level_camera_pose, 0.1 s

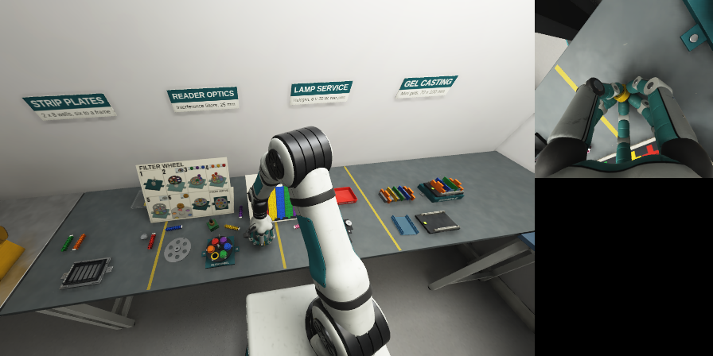R -23 807 396, 4 95 -31, -6 31 95, 14, tips 0 -16 146, 18 -5 147, 9 12 146, -9 12 146, -19 -6 146. Base. Head -8 45. Camera 1686, 0 71 71, 100 0 0
R494702349504595469494531595014t500500500i500500500m500500500r500500500l500500500 B500500500 E500500

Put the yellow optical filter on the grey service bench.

R494703349504595469494531595000t500512494i481500490m499495498r503494497l520501489
